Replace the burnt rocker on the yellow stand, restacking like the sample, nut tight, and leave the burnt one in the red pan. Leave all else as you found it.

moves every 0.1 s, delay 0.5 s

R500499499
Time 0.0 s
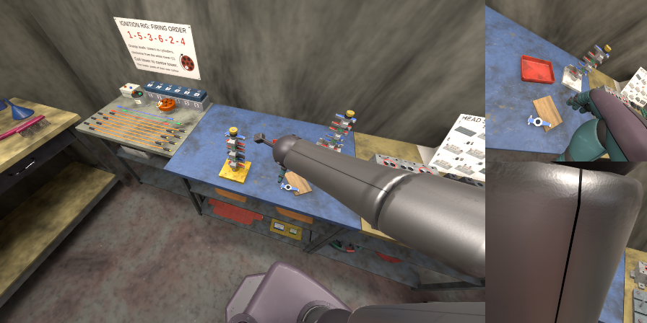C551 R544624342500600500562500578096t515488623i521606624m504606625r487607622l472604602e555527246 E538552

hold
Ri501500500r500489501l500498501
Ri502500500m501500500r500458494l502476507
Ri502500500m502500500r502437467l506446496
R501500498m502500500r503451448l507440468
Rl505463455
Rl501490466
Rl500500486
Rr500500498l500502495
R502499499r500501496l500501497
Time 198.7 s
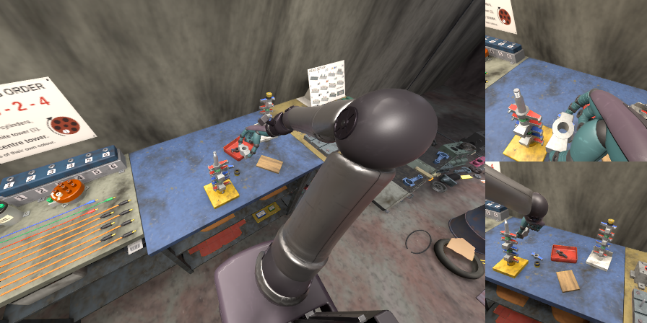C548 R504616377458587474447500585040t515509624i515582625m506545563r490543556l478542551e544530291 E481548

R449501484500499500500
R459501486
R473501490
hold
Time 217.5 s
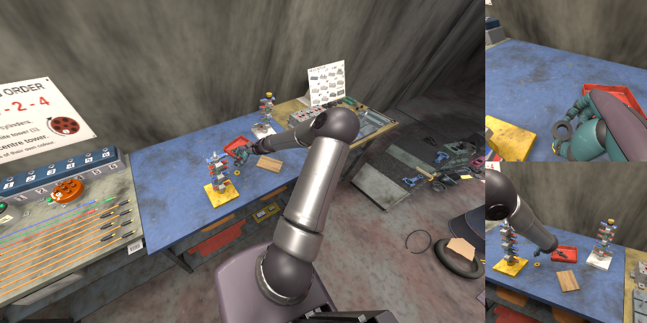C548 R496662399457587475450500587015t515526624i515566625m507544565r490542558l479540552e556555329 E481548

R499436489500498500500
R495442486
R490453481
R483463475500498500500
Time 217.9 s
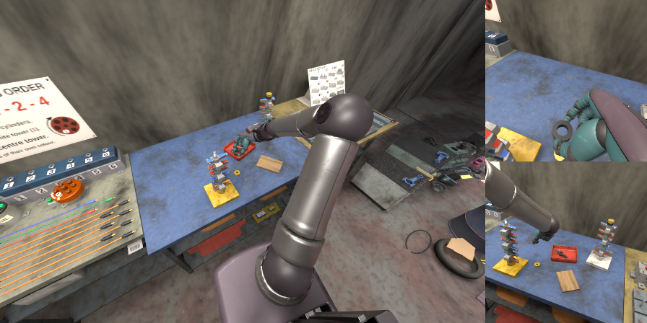C548 R496642397457587475449500586015t515526624i515566625m507545563r490542556l478541551e551546320 E481548

R476475468
R469486462
R465494459500498501500
R462499457
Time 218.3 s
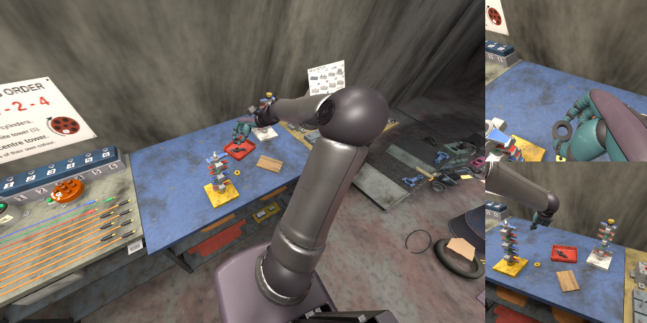C548 R496619394458587474447500585015t515526624i515566625m507545563r490542556l478542551e545536306 E481548

R465502460
R472502467499499500500
R482501478
R491500488
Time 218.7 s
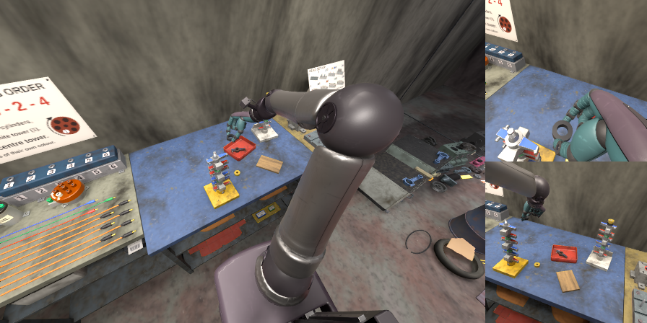C548 R489612386459587474446500584015t515526624i515566625m507545563r490542556l478542551e541532298 E481548

hold
hold
hold
hold
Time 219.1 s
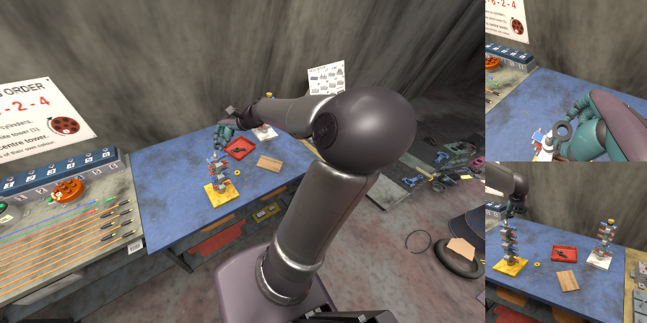C548 R478612373458587473445499583015t515526624i515566625m507545563r490542556l478542551e536529289 E481548

R501501499
R501503499
R501506500
R501509500
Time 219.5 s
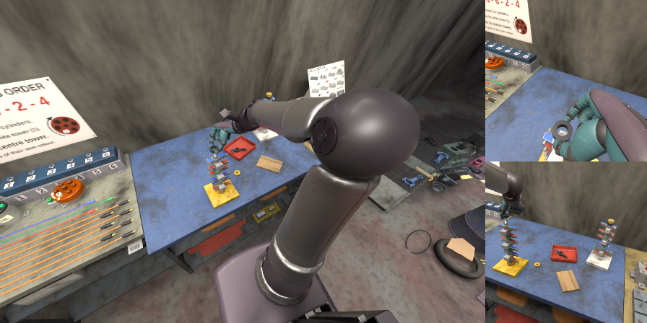C548 R475612370458587472444500583015t515526624i515566625m507545563r490542556l478542551e535528288 E481548

R501513500
R501516499
R501518499
R501518499
R501515499501500500500
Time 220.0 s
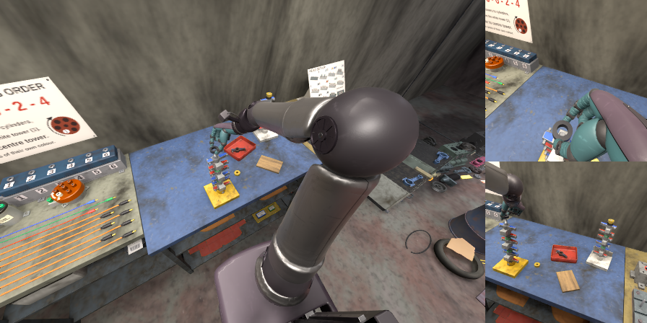C548 R475614370458587472444500583015t515526624i515566625m507545563r490542556l478542551e535529289 E481548

R500511499t500514496i502486496
R501506499t500505499i501495499
Rt500499500i500501500
R501501499t500497500i500503500
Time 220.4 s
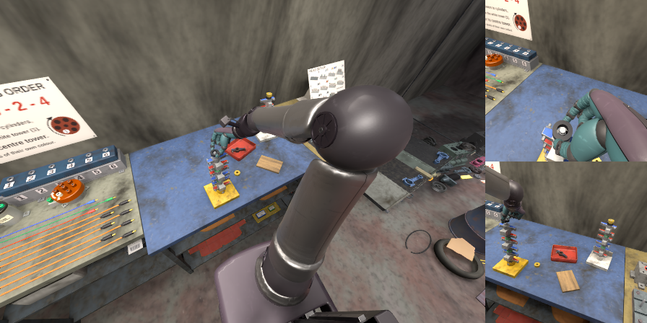C548 R475619370458587472444500583015t515526624i515566625m507545563r490542556l478542551e537530292 E481548

Rt500495500i500505500
Rt500493500i500508500m500499505r500500503l500500503
Rt500496500i500506500m500499506r500499504l500499503
Ri500503500m500500506r500498507l501498506
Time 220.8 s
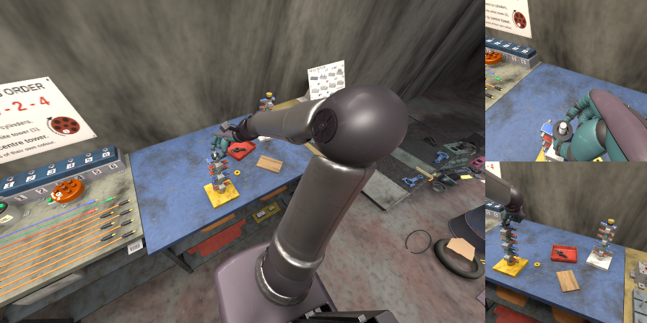C548 R475622370458587472444500583017t515524624i515568625m507545563r490542556l478542551e538530294 E481548

Rm499500506r500500504
Rm499499505r500500503l500500503
Rr500500502l500500502
Rm500500502r500500502
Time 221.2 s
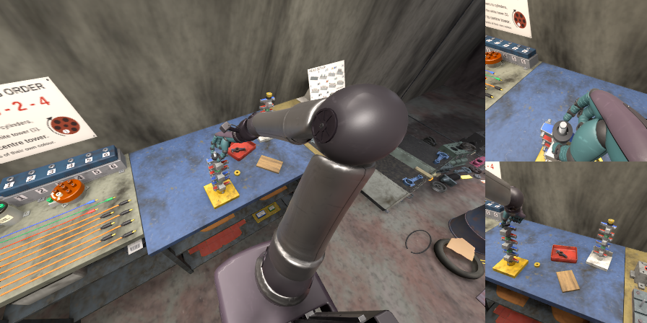C548 R475623370458587472444500583027t515518624i515575625m507544567r490542559l478541553e538530294 E481548

Rr500500502
Rl501500501
Rr500499501
R501496499t500496500i500504500
